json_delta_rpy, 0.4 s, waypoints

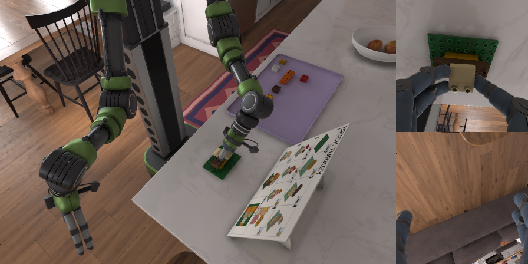R 387 -744 183, 27 -40 -88, 94 -6 32, 126, tips 0 -75 146, 12 74 147, -12 74 147. L 536 -240 91, -26 0 -97, 1 -100 0, 27, tips 0 22 145, 12 -23 146, -12 -22 146. Base. Camera 827 -681 872, -43 45 -78, 78 63 -7

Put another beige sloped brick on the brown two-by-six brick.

{"right": {"position": {"x": -0.1, "y": 0.1, "z": 0.0}, "index": {"index_x": 0.0, "index_y": -0.1, "index_z": 0.0}, "middle": {"middle_x": 0.0, "middle_y": -0.1, "middle_z": 0.0}}, "left": {"position": {"x": -4.3, "y": 1.0, "z": -12.8}, "rotation": {"roll": 0.5, "pitch": 0.1, "yaw": -2.0}, "grip": 0.09, "thumb": {"thumb_x": 0.0, "thumb_y": -10.2, "thumb_z": -3.0}, "index": {"index_x": 0.0, "index_y": 8.3, "index_z": -2.2}, "middle": {"middle_x": 0.0, "middle_y": 9.2, "middle_z": -2.9}}, "base": {"forward": -0.1, "left": 0.1, "turn_left": 0.0}}
